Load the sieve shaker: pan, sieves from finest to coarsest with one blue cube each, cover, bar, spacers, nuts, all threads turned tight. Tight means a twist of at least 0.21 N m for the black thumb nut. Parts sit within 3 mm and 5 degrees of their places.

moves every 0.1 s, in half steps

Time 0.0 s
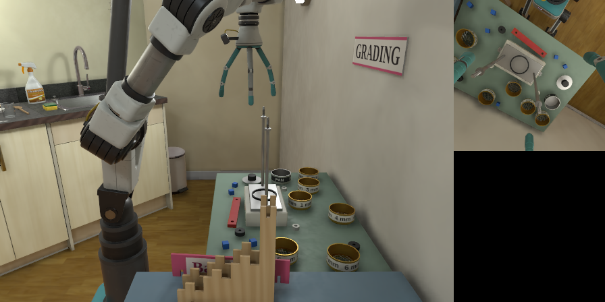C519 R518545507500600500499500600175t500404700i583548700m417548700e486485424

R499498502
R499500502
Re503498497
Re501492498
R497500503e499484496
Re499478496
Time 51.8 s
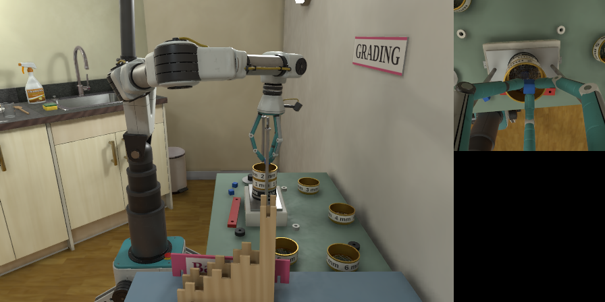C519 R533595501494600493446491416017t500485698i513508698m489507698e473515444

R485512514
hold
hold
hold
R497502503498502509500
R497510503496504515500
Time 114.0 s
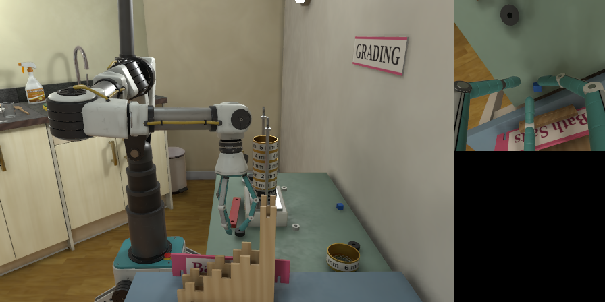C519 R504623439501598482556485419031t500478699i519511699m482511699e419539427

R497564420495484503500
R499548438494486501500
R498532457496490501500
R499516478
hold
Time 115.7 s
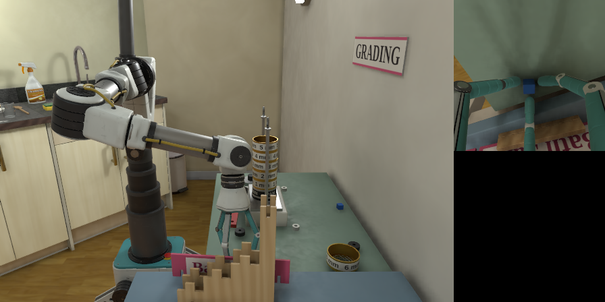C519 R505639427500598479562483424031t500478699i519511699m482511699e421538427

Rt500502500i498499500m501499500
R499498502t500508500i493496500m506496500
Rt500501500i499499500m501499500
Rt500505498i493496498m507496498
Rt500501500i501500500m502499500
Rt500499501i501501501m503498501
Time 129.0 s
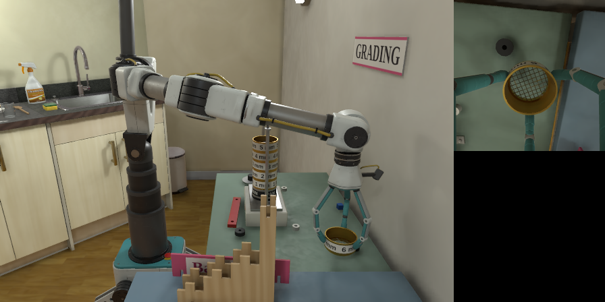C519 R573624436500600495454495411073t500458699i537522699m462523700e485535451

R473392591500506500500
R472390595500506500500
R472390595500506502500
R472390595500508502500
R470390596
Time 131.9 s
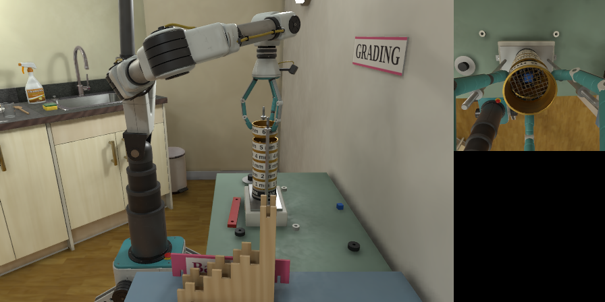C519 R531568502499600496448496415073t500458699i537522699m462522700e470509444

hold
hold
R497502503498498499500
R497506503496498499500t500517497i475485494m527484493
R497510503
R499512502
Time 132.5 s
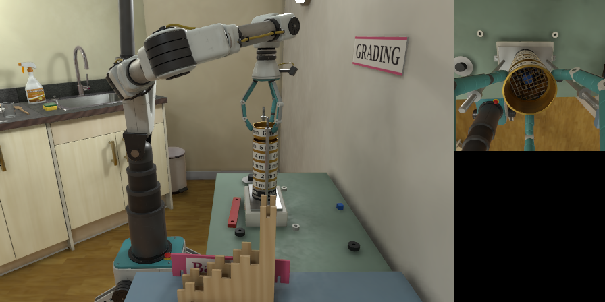C519 R531570502500600494449495414073t500458699i537521699m462522699e470509444

R499514502
R499514502
R499512502
R497508503t500513498i480489496m520488496
R496504501t500504499i493496499m507496499
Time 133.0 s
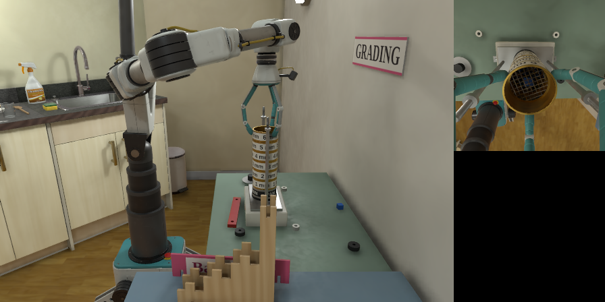C519 R531573502500600494449495414074t500458699i538521699m462522699e470510444

Rt500499500i501500500m499500500
Rt500499500i501501500m499501500
R499498502t500499500i501501500m499501500
Rt500498500i502501500m498501500
Rt500495500i504503500m496502500
hold
Rt500497501m498501500
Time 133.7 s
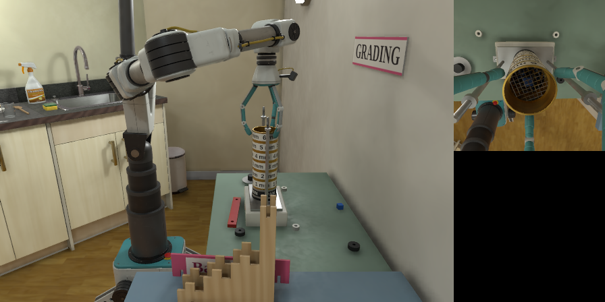C519 R531573502500600494449495414087t500450699i543525699m457525699e470511443

hold
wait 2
R499486502
R499472502
R499454502
R504444501500496500500
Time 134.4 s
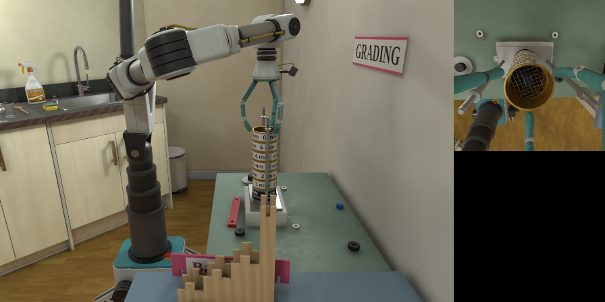C519 R532568502500600494449495414087t500450700i543525699m457525699e470510444

R520448497500486500500
R542462494502476500500t500503500i498498500m502498500
R561478489502464500500t500508500i493496500m507496500
R573490488503456497500t500512500i490494500m510494500e525496519
R578502489503452495500t500512500i490494500m510494500
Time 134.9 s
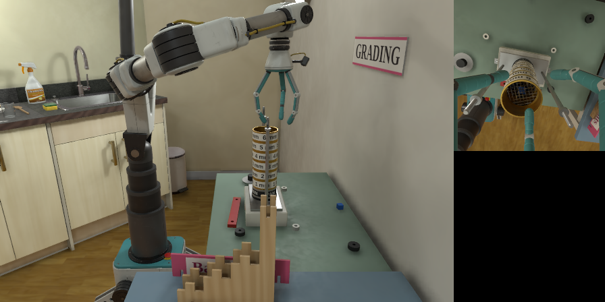C519 R543563500501600496469496405068t500461700i535520699m465520699e474507447

R576512492502452493500t500512500i490494500m510494500
R571530495502452493500t500512500i490494500m510494500
R567546498502452493500t500512500i490494500m510494500
R562562501502452491500t500506500i491495500m509495500
R561572504502452491500t500504500i496498500m504498500
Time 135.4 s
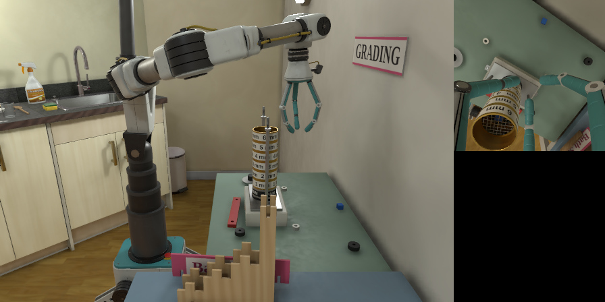C519 R558571499506600499503499400034t500477700i520512699m480512699e480510450

R557580505502450489500t500503499i498499499m502499499
R555584507502450489500t500509497i491495497m509495497
R553588508502452489500t500499500i499500500m501500500e518540506
R553588508502452489500t500497501e521540509
R553590506500452490500e521542511
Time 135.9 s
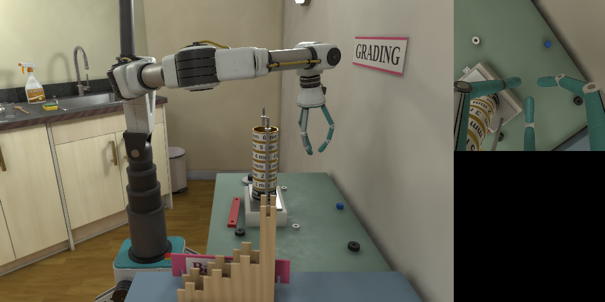C519 R571590501512599504538499408030t500479699i518511699m482511699e485518452

R553590508500452490500e522544513
R551590508499452488500e522548513
R551590508499452488500e523546517
R551592506499452486500
R553590508497452486500
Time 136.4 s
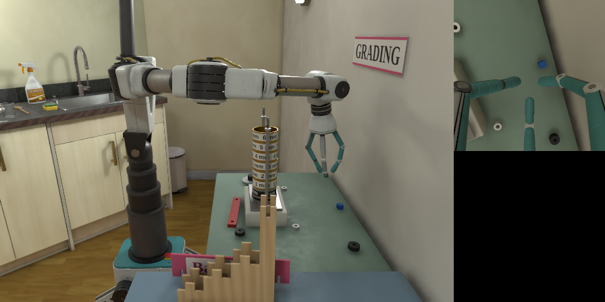C519 R583610502518598509568494427031t500478699i519511699m481511699e490527456

R551592506497452486500
R553590508497454486500
R549582507497458486500
R543572506497462486500
R530554505495470489500
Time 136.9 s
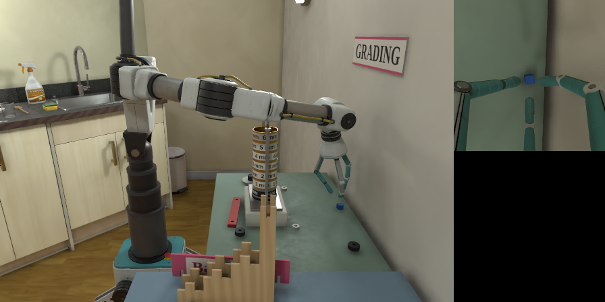C519 R594628503523597513587486452031t500478699i519511699m481511699e495538462

R520538505496480493500
R511518503499488494500
R505506503
hold
R496498501500500500500
hold
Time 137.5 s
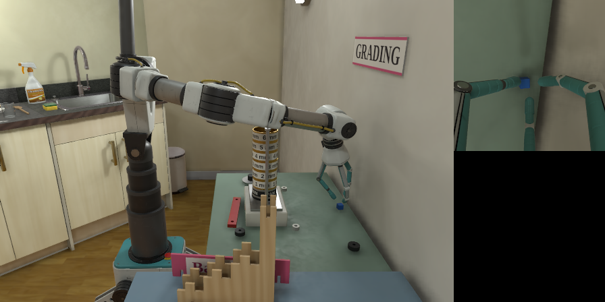C519 R596632504524596514589483459031t500478699i519511699m481511699e496542464

hold
R497504503
R497512503
R497526505
R497534503
R497534503
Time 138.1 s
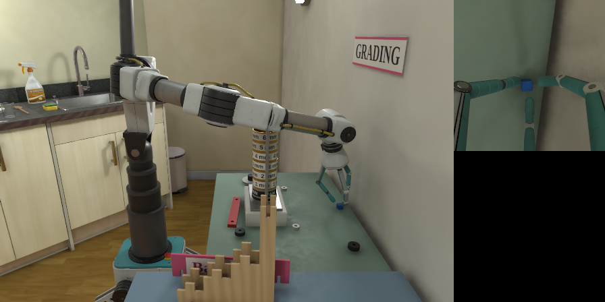C519 R596636504524596514589484458031t500478699i519511699m481511699e497544465

R496526501
R498514500
hold
hold
Rt500502500i499499500m501499500
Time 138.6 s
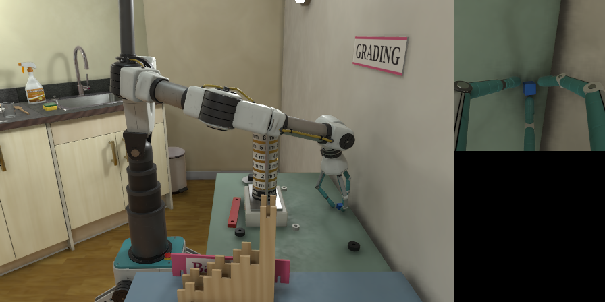C519 R596640504524596514589484458031t500478699i519511699m481511699e497546465

Rt500508500i494496500m506496500
R497498503t500501500i499499500m501499500
Rt500505498i493496498m507496498
Rt500507497i490494496m509494496
Rt500509498i490494497m510494497
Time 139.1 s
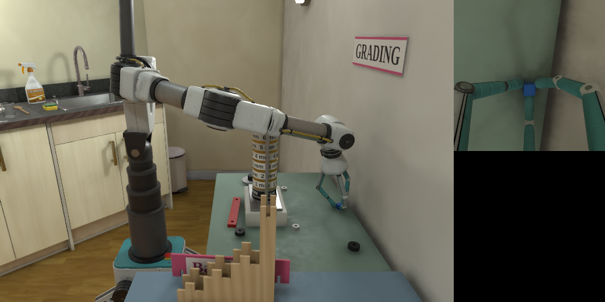C519 R596640504524596514589484458018t500484698i513508698m487507698e497546465

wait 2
Rm507496498
Ri492494497
hold
R499490502
R499480502
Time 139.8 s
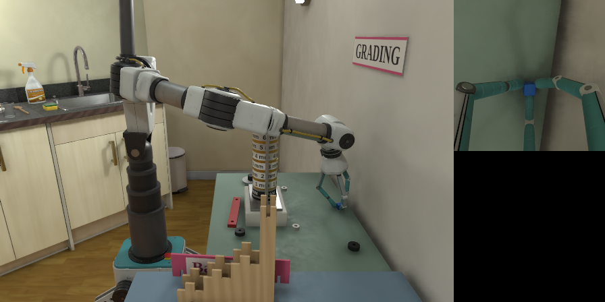C519 R596639504524596514589484458018t500485699i513508698m488507698e497546465

R492462502500506502500
R484444502501514506500
R471426501502524508500
R462416503503532512500
R453408501503540514500
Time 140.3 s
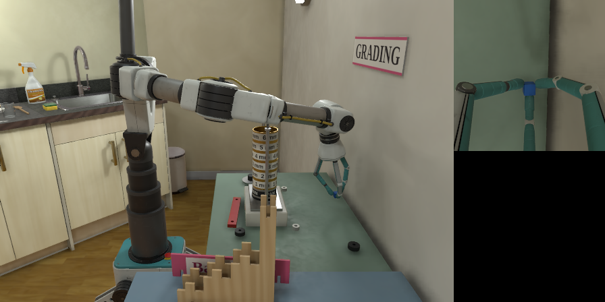C519 R591627504521597512583488446018t500485699i513508698m488507698e495539462

R449406502503544514500
R449408502503546514500
R449408502503544514500i493493498
R449408502503544514500
R447408503503546512500
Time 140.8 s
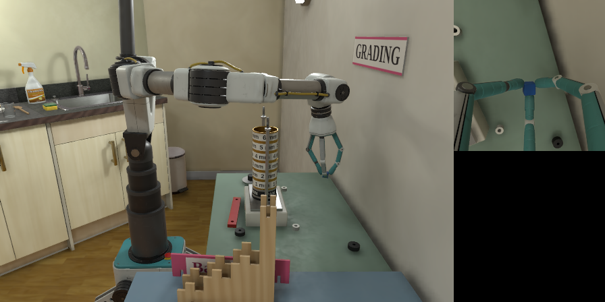C519 R581608503515598508562497421018t500484699i514508699m488507698e491529457

R447408503501546512500
R447410501501546512500
R447410503501546512500
R447410503499546513500
R447410501499546513500
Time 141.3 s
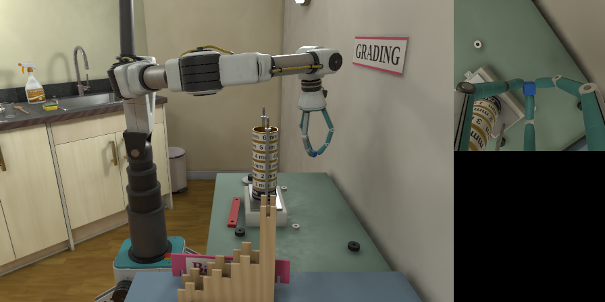C519 R569589503510599504532501405018t500484699i514508699m488507698e486521453

R445412501498546511500
R445416503498546511500
R443418504497544511500e485460497
R441420502497546511500e485462497
R439426503494546510500i491494497m506496498
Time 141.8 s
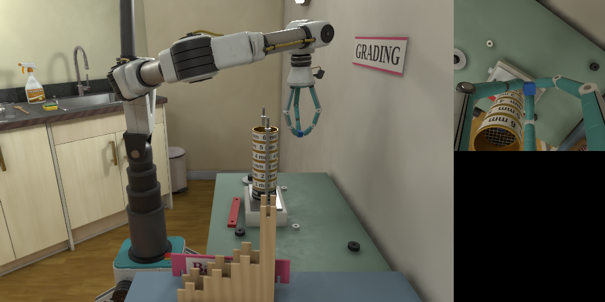C519 R557572503503600501499501400018t500484699i514508699m488507698e483513452

R436432501494546510500
R433444502494546510500
R428456501494546510500
R422470503494546508500
R420486501494544508500
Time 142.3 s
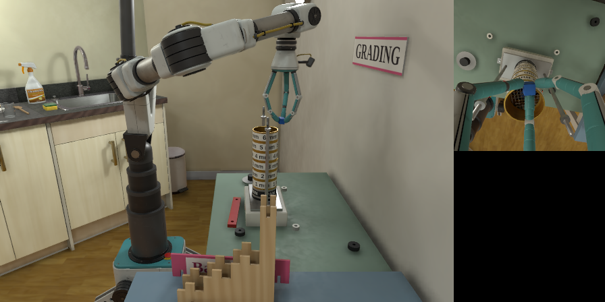C519 R542562502497600496465495406018t500484699i513508699m488507698e478508450

R422500501493540506500
R435512502493532506500
R455518503495522505500
R474516502
R486510503499506502500
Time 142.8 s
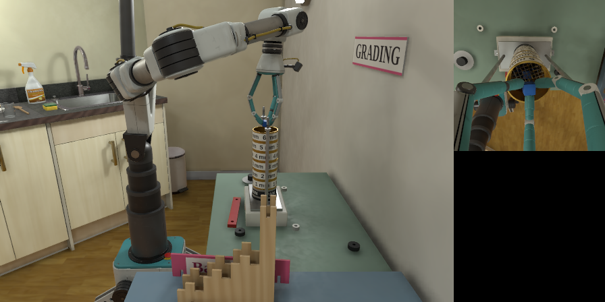C519 R532565502493600494449491415018t500484699i513508699m488507698e474510446

hold
hold
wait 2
R498500500498502500500
R498506500496504499500e498500499
R498518500e495500497
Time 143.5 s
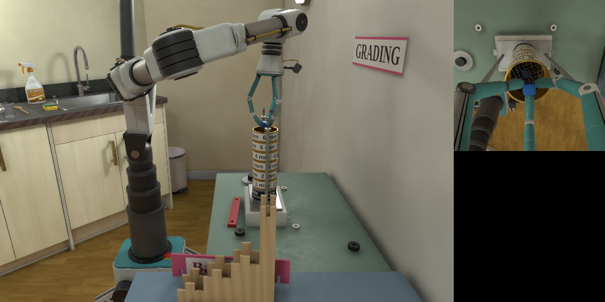C519 R531566502492599493447490416018t500484699i513508699m488507698e474510446

R499528502i492493496
R499532502
R497530503500502500500
R499524502
R499516502t500505499i494495498m504497499
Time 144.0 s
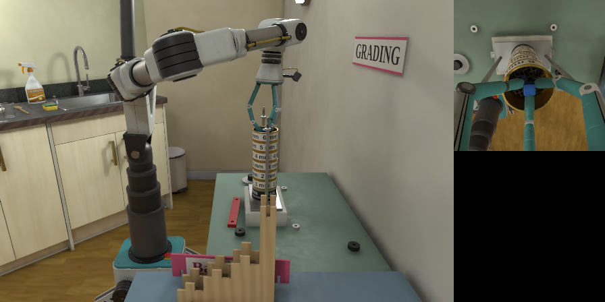C519 R531572502492599492446489417018t500484699i513508698m488507698e474511446

Rt500502499i498498499m502499499
Rt500499500i501500500m500501500
Rt500499500i501501500m499501500
Rt500498500i502501500m498501500
hold
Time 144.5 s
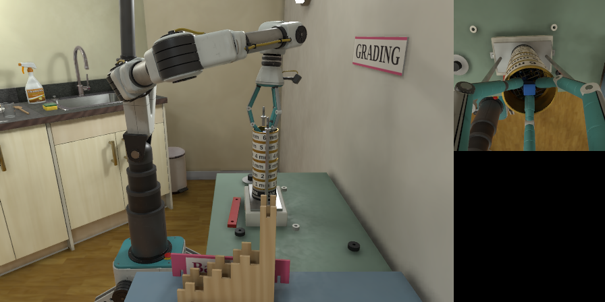C519 R531574502492599492446489417021t500482699i515509698m486508699e474511446

hold
R497492503
R497486503
hold
Rt500499500m498501500
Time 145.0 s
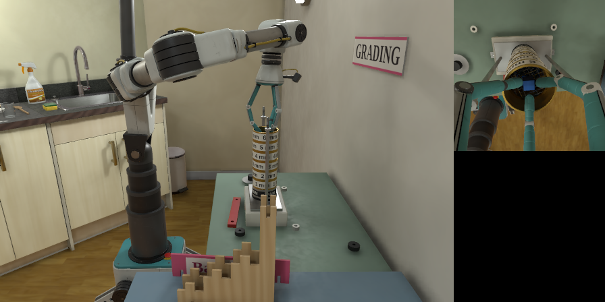C519 R531572502492599492446489417023t500481699i516509698m485509699e474511446

Ri501501501m498501501
Rm498501501
Ri501501501
hold
R499498502500498498500t500501500i497498499m503498499
R500502502499496494500t500506498i492495497m508495497
R500506502500494490500t500501500i498498499m502499499
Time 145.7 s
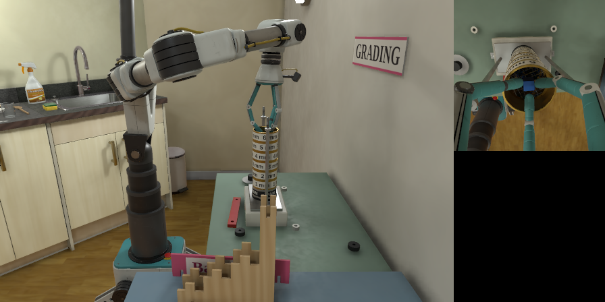C519 R532573502494599492447490416017t500484698i512507698m488507698e474511446

R500506502500494490500i503501501m497502501
R499506502t500497502i505503502m495503502
R499504504499496496500i504502502
Ri502501501
R499500502t500499500
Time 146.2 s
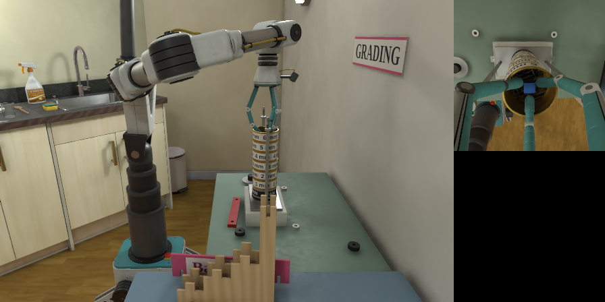C519 R532574502499600491449492414024t500482700i516510699m484509699e472512445

hold
Rt500503500i499499500m502499500
Rt500504500i496497500m504498500
Rt500505500
Rt500499500i501500500m504498500
Rt500503499i496497499m503498499
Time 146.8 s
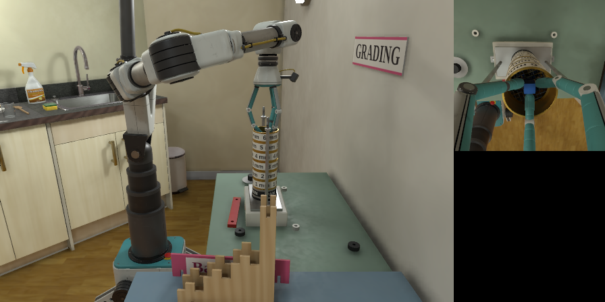C519 R532574502499600491449492414019t500484700i514509700m488508700e472512445

Rt500508497i491494496m507495497
hold
Rt500506498i493495497m505497498
hold
hold
R499492502
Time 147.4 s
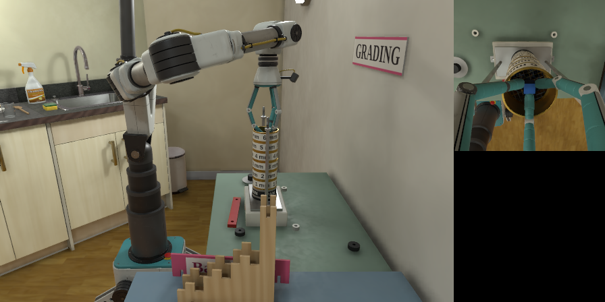C519 R532574502498600491449492414017t500485699i513509699m488507699e472512444

R499488502
R497482503
R497480503i494494497m505498498
R497482503
hold
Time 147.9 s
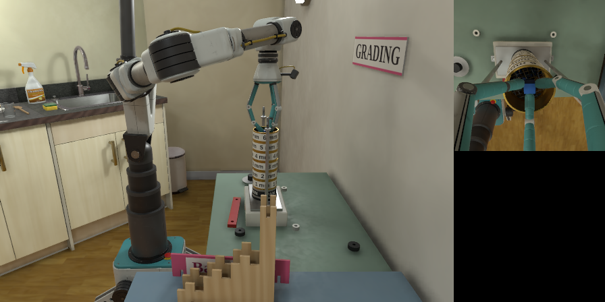C519 R532571502498600491449492414017t500485699i513508699m489507699e472511445

hold
hold
R499500502501502506500t500506498i493493497m505497498
R497502503500504510500
R497506503502506516500
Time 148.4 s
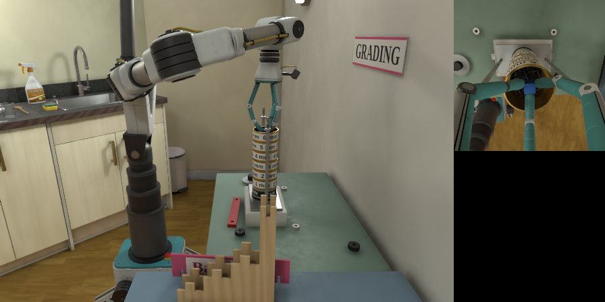C519 R532571502495600492448490415017t500485699i514508699m489507699e473511445

R497506503502506516500t500507498i492493497
R497508503501506512500m505496498
R497508503500504508500t500505499i494495498m504497499
R497504503t500502500i498498500m501499500
Rt500499500i501500500m500501500
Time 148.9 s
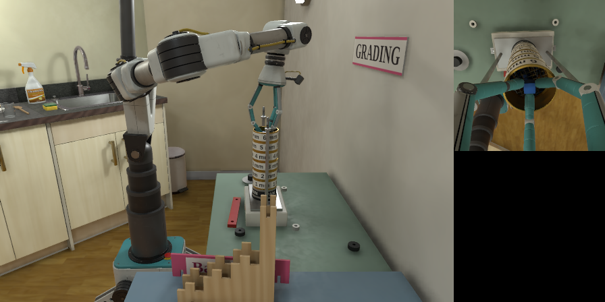C519 R531573502487599493446487417018t500485700i514508699m488507699e476512447

Ri501501500m499501500
Rt500498500i501501500m498501500
Rt500499500
Rt500498500i501500500m498501500
R499492502t500498500i502501500m497502500
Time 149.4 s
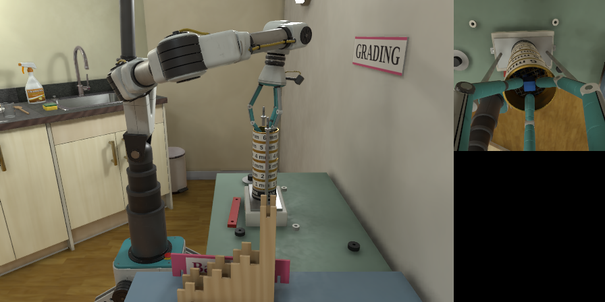C519 R531573502487599493446487417023t500482699i516509699m486509699e476512447

R499486502t500498500
Rt500498500m497501500
hold
hold
hold
R497486503
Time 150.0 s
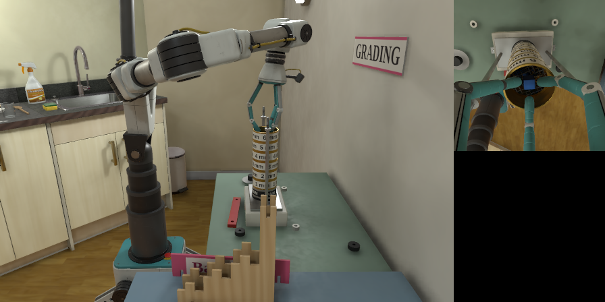C519 R531572502487599493446487417028t500480699i517510699m483510699e476511447

R497472503
R499456502
R503450505500502500500e502476510
R522458513500506498500e513476518
R543472524497512497500
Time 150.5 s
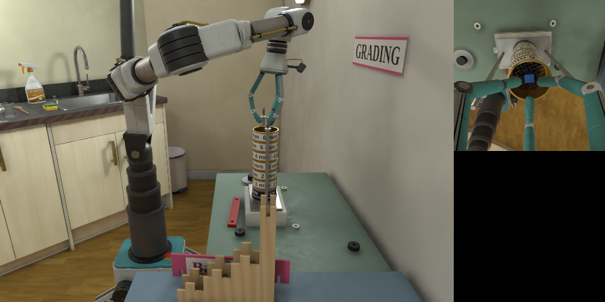C519 R533564503487599493445487418028t500480699i517510699m483510699e477508449

R569492539495522495500
R588508550492528494500
R585528562492532492500
R568544568493532489500
R537566575493534487500
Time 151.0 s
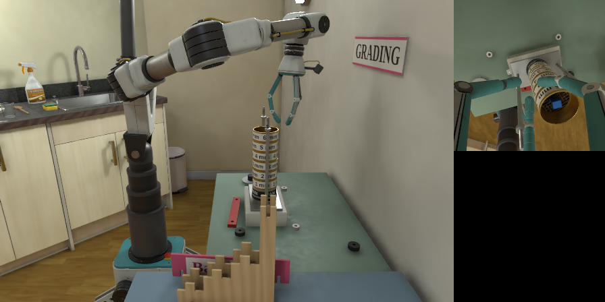C519 R550568514490599490428486432028t500480699i517510699m483510699e489505461

R507582581495534487500
R480594585494534485500e526520522
R462598588494534485500
R451598586494532485500
R447598585497532486500
